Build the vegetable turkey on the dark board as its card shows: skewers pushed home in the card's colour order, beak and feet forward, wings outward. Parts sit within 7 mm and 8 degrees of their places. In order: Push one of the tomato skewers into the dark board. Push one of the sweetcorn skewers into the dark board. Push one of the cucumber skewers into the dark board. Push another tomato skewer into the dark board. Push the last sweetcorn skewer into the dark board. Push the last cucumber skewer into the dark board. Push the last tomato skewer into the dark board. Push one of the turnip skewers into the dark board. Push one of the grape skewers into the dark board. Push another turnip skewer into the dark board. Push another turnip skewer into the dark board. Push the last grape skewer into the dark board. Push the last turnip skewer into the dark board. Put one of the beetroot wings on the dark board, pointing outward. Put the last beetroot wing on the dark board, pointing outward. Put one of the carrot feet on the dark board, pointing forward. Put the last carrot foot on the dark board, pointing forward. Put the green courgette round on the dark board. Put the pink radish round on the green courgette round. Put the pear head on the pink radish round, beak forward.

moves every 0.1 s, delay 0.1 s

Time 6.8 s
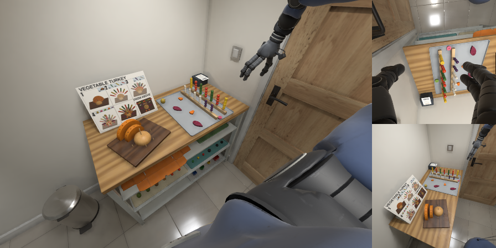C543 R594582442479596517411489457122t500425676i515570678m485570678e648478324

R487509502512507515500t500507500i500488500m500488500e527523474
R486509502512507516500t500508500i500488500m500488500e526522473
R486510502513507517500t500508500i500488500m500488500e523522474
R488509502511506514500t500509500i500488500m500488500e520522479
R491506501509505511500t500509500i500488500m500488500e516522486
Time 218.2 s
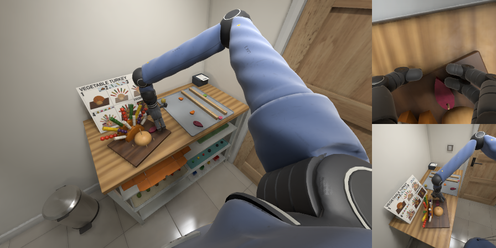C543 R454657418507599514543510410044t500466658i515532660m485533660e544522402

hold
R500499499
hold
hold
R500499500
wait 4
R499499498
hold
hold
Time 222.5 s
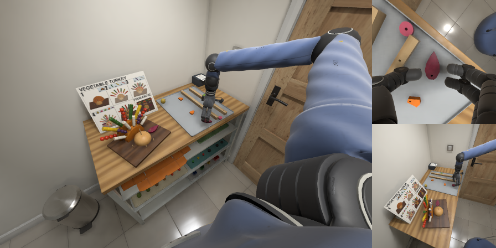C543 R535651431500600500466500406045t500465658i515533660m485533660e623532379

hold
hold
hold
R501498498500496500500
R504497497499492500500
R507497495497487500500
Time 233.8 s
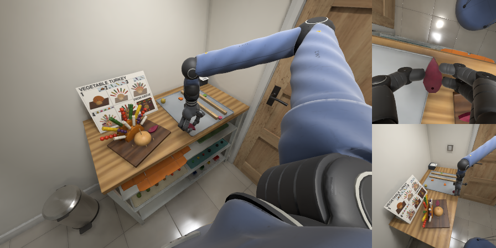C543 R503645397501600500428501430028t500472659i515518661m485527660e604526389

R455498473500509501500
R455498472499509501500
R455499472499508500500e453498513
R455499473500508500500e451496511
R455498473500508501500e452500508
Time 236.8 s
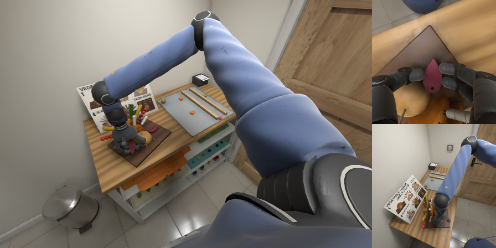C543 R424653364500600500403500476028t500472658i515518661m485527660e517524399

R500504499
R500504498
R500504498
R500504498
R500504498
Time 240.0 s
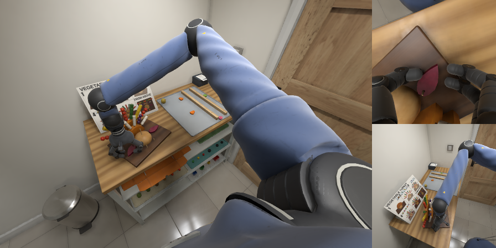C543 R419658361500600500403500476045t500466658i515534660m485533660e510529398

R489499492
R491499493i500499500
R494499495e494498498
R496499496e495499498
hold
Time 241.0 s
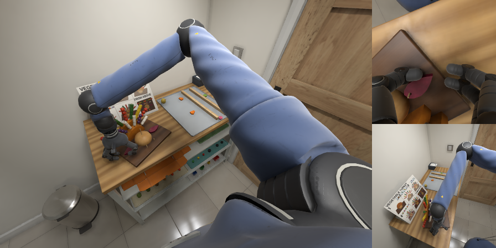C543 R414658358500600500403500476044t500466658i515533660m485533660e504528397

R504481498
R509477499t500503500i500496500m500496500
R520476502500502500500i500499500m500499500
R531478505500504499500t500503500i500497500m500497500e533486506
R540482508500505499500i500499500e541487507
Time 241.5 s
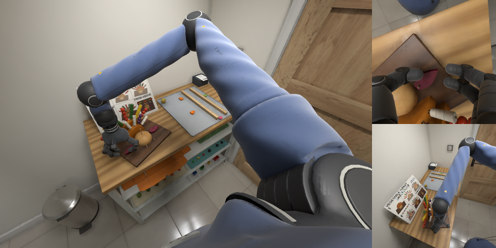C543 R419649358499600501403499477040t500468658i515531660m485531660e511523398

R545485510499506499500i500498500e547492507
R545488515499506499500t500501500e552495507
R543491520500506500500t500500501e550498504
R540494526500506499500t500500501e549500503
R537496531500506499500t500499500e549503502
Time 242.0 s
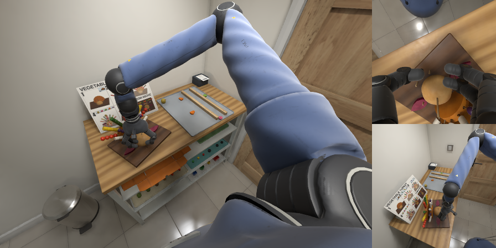C543 R442642366499600500401499488037t500470659i515529660m485529660e537517401

R536498534500506499500t500500499e547504500
R536499535500506499500e545503498
R536499535500506499500e544504497
R536499535501506499500e542505496
R536498536501506500500e542505494
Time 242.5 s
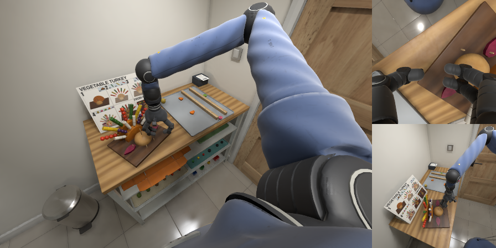C543 R463641385500600499400500500037t500470658i515529660m485529660e563518400

R536498535501505500500
R536499535501505499500
R535499535500506499500
R535498535500506499500e532506492
R536498535501506499500e530503491
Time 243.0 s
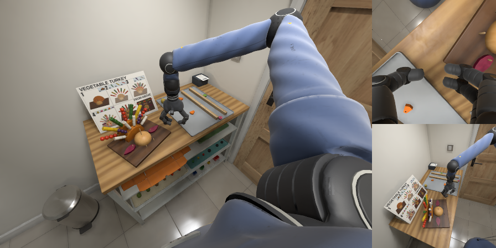C543 R483641406500600499401500511037t500470658i515529660m485529660e585522396

R536498535501506500500e527505491
R535499535501506500500e524507492
R532502537501506499500e519506494
R527505538501506499500e511507497
R518509541501506499500e499508502
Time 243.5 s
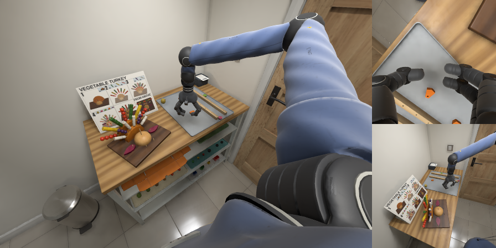C543 R503641427500600499402500522037t500470658i515529660m485529660e600524391

R510513543501506499500e490509506
R505515540501505499500e485509508
R503515534502504500500e484509508
R501512523502503500500
R500506512501502500500
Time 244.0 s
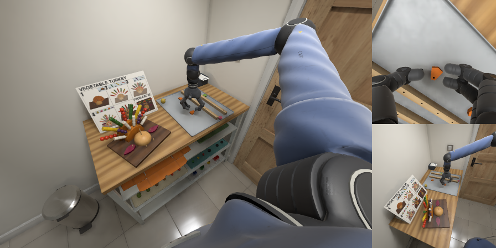C543 R510649449500600499405501532037t500470658i515529660m485529660e595528393

R499502503
hold
hold
R499498499501500500500
hold
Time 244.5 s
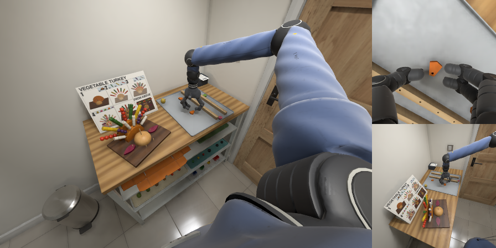C543 R509651453500600499406500534037t500470658i515529660m485529660e593529394

R500501498
R500506498500501500500
R500511498
R500514497501501500500
R500514497
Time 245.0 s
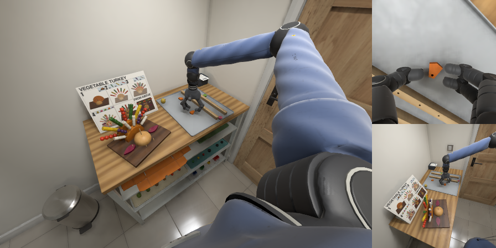C543 R509655453500600500406500535037t500470658i515529660m485529660e593531395

R500512498t500504500i500496500m500496500
R499508499t500505500i500495500m500495500
R499504498i500495500m500495500
R500501498t500503500i500495500m500495500
Ri500495500m500495500
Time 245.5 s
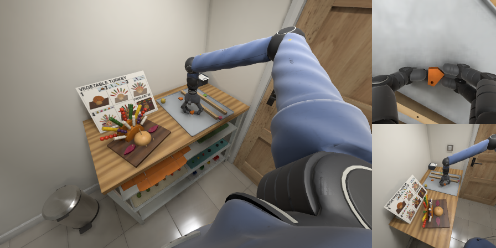C543 R509661452500600500406500535028t500474658i515524660m485525660e593534395

Rt500503500i500495500m500495500
Rt500503500i500495500m500495500
Rt500499500i500495500m500501500
Ri500495500m500501500
Ri500495500
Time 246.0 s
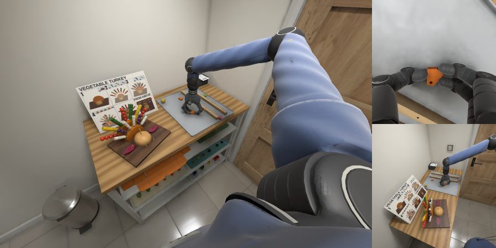C543 R510661452500600500406500535020t500476659i515517660m485520661e593534395

Rt500503499i500500499m500498499
Rt500505499i500500499m500496499
R499496499m500497499
R499492499i500499499m500497499
R499489498i500498499m500496498e498494500
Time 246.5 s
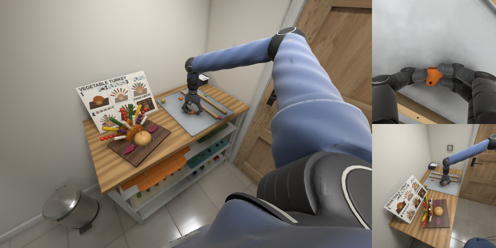C543 R509661452500600500406500535018t500477658i515516660m485520660e593534395

R496484493500497500500t500503498
R491479488500493500500t500505498i500497499m500495498
R484481478500487501500
R476486469499480501500t500504499
R470491462499475501500e488493503
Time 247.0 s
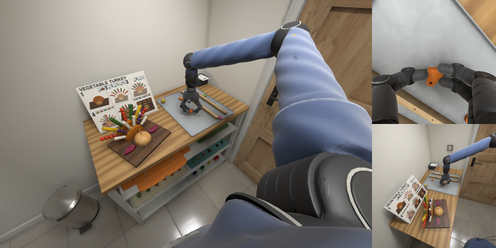C543 R505653447499600501403499524018t500478658i515516660m485520660e594529394

R467494459499473501500t500505498i500496498m500494497e484492504
R467494458499473501500i500495498m500493497e484493504
R467493458499472501500t500506498e483493504
R467494457499472501500e480494505
R467494457498472501500e479494505
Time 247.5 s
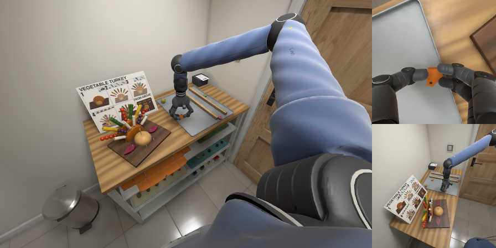C543 R488650425498600499404498473017t500478658i515515660m485520660e586524396

R467494458498472501500e476495505
R467494458498473501500e474495505
R467494457498473501500e472494505
R467495458499472502500e470494504
R468496458499473502500e469493503
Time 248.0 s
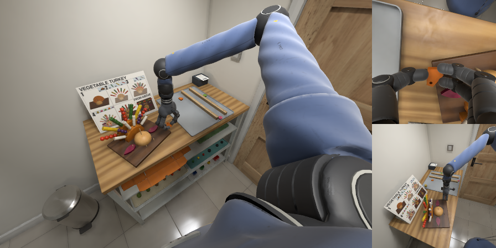C543 R470647402498600496432496427017t500478658i515515660m485520661e571519399

R470497461499475501500
R475501469499480501500
R482506477499486501500
R491508487499492501500t500504498i500496498
R497507495t500503499i500497498m500494497
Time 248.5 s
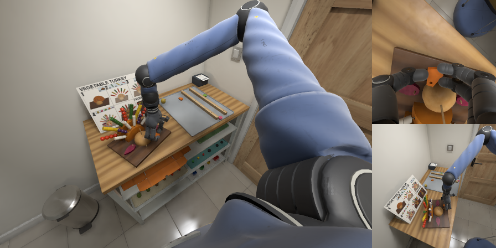C543 R455648384498600495468494405017t500478658i515515660m485520661e555517400

hold
R500500499500500500500
hold
hold
hold
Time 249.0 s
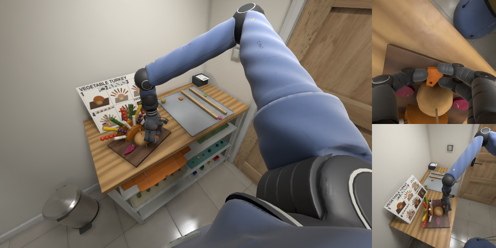C543 R455651383498600494471494405018t500477659i515515660m485520661e553519401

R500500497502498501500
R500501495504496502500
R500502495503497502500
R499503497
R499504499
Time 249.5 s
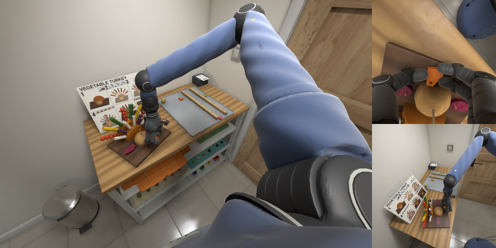C543 R455652382496600497475497403018t500477659i515515660m485520661e554519401

R500504499
R500504499
R500504498
R500504498
R500503498e497501500
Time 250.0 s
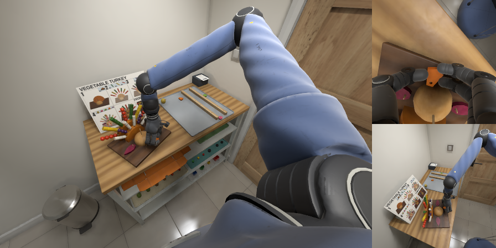C543 R454655382496600497475496403018t500477659i515515660m485520660e553521401

R500503498t500505498i500497499m500493497e497501500
R500504498
R500504498
R500504498
R500504498t500506498m500493496
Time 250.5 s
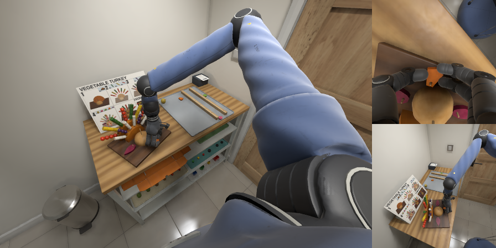C543 R454657382496600497475496403017t500477658i515515660m485520661e552522402

R500504498
R500498499i500496498
R500497499
hold
hold
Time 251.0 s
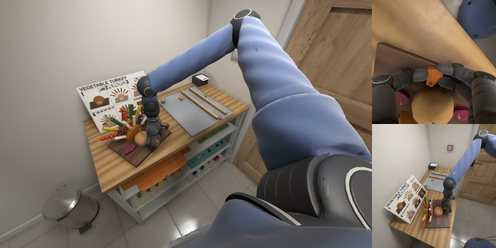C543 R454658382496600497475496403017t500478658i515515660m485520660e552522402

hold
hold
Rt500503499i500498499m500496498
Rt500500499i500499500m500499500
Rt500498500i500502500m500502500
Rt500497500i500503500m500503500
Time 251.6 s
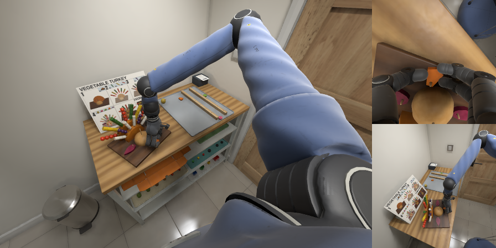C543 R454658382496600497475496403018t500477658i515515660m485520661e552522402

Rt500496500i500505500m500504500
Rm500504500
Rt500499500i500507500m500502500
Rt500501500i500505500
hold
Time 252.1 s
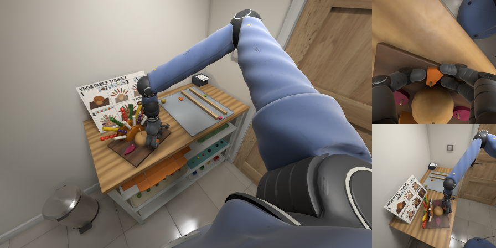C543 R454658382496600497475496403028t500473658i515522660m485525661e552522402

hold
R500496498
R500491498
R500484500
R500477501500499499500
R502475507500498499500t500496500i500505500m500504499
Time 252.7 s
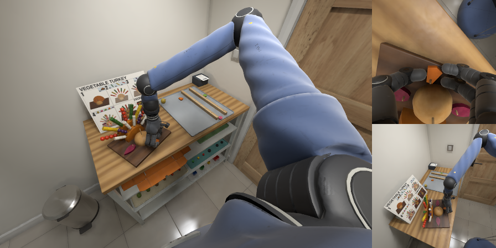C543 R455654382496600498475497403028t500474658i515524660m485525661e554521401

R505478517500496500500
R509485530500494500500e515491496
R513493541501493499500e514494497
R514496546501492499500e512498498
R515498548501491499500e512500499
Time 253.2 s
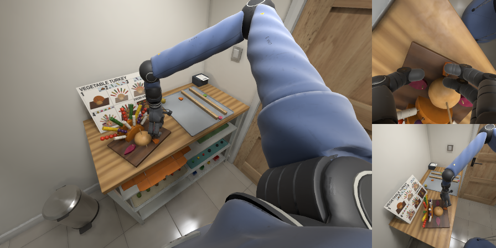C543 R459645395496600498483497401036t500470658i515529660m485529660e560514399

R516498549501491500500e510501499
R516498548501491499500e511509501
R515498549502490499500e511517503
R516499549502490499500
R516499549502491499500
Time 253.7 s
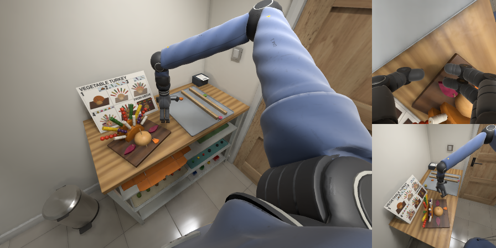C543 R467645423498600497502497400036t500470658i515529660m485529660e566517399

R515498548502491500500
R515497548501491500500
R515497549502491499500e491507503
R515499548502491499500e489514505
R515499548502491499500
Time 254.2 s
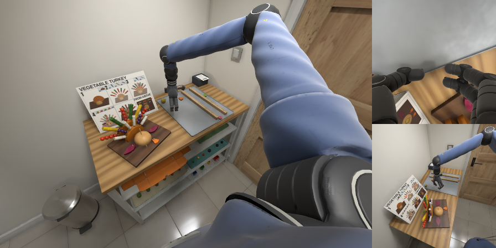C543 R476644451499600498520498402036t500470658i515529660m485529660e565519400

R516499549502491499500
R515499548502491499500
R514501548502491500500
R515503548502491500500e472522506
R514507545502491499500e468528506
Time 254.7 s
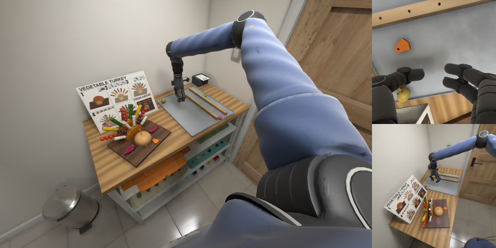C543 R485646479500600498537498407036t500470658i515529660m485529660e555524401

R513511539502492499500e464527505
R509509530502494499500
R505506518502496499500
R502502507
R501500501
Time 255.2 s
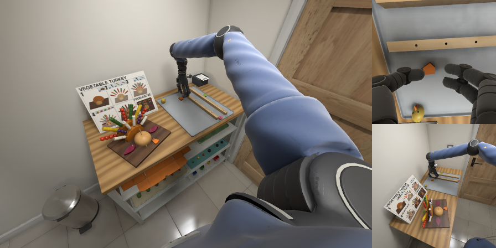C543 R492651499500600499549499413036t500470658i515529660m485529660e540534403

hold
R499499498501500500500
hold
hold
R500500498
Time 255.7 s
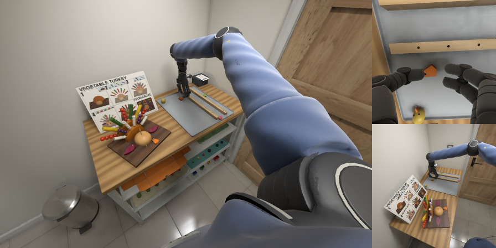C543 R492651500501600500549500413036t500470658i515529660m485529660e540535403

R501502498
R502503498
R502503498
R501503498
R501503498
